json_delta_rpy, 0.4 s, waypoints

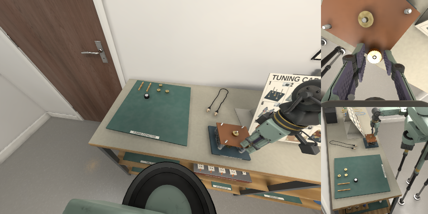R 455 -310 96, 0 0 -100, 53 -85 0, 34. Base. Camera 234 12 494, 67 10 -74, 15 -99 0

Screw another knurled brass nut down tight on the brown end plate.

{"arm": {"position": {"x": 5.7, "y": 4.9, "z": 29.6}, "rotation": {"roll": 0.0, "pitch": 0.1, "yaw": -0.1}, "grip": 0.31}, "base": {"forward": -0.4, "left": -0.4, "turn_left": 0.0}}
